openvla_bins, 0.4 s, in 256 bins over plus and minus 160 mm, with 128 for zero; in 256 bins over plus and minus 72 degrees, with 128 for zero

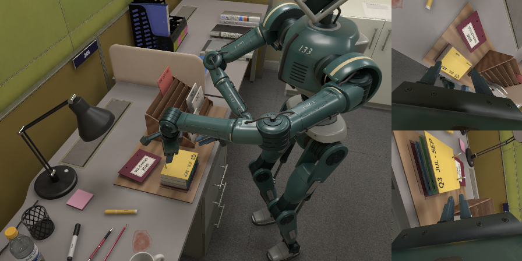R 18 44 1333, -89 39 25, -46 -74 -50, 13. L -103 71 1146, -15 50 86, -22 -86 46, 70. Base. Camera 1047, -2 -74 -67

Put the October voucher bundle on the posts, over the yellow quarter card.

123 83 167 120 146 108 30 128 128 128 128 128 128 162 128 128 128
